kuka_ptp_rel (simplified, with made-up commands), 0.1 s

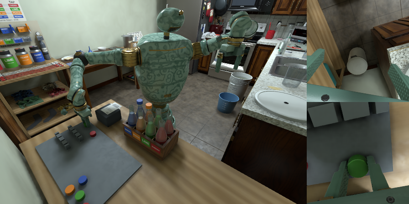R joints 99 116 -114 112 -123 81 33, 225 -572 22, 0 0 -100, -85 -53 0, 31. L joints 135 44 -97 106 163 -124 106, 426 199 349, 0 0 -100, 0 100 0, 110. Torso joints 295. Base. Camera 979 -406 615, -79 28 -55, 33 94 0

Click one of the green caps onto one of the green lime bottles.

R: PTP_REL {A1 -1.19, A2 0.52, A3 3.54, A4 1.52, A5 0.08, A6 2.85, A7 -0.54}
R: GRIP(21.5)
L: PTP_REL {A1 -0.06, A2 0.00, A3 0.00, A4 -0.01, A5 -0.05, A6 0.02, A7 -0.03}
